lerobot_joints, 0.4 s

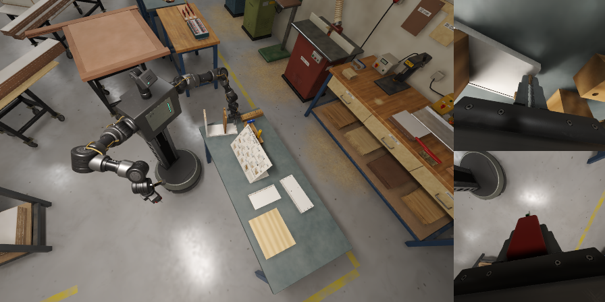R joints 144 40 -144 96 -74 38 -129, 504 -422 496, -1 1 -100, 99 -15 -1, 42. L joints 61 74 -118 83 -14 4 72, 398 575 34, 31 -16 -94, 48 88 1, 6. Torso joints 866. Base. Camera 965 -432 1575, -26 40 -88, 80 59 4
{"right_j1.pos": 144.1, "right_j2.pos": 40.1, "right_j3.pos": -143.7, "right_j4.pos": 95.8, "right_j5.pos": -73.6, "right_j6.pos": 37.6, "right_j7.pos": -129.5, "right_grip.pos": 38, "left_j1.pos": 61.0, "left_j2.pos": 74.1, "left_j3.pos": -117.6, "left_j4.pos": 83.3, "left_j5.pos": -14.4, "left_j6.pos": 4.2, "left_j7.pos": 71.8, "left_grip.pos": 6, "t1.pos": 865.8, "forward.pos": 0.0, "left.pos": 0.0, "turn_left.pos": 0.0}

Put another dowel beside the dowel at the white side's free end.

{"right_j1.pos": 144.2, "right_j2.pos": 40.1, "right_j3.pos": -143.7, "right_j4.pos": 95.8, "right_j5.pos": -73.7, "right_j6.pos": 37.7, "right_j7.pos": -129.5, "right_grip.pos": 29, "left_j1.pos": 61.2, "left_j2.pos": 73.9, "left_j3.pos": -117.7, "left_j4.pos": 83.3, "left_j5.pos": -15.0, "left_j6.pos": 4.1, "left_j7.pos": 72.0, "left_grip.pos": 15, "t1.pos": 866.1, "forward.pos": -0.2, "left.pos": 0.0, "turn_left.pos": 0.0}
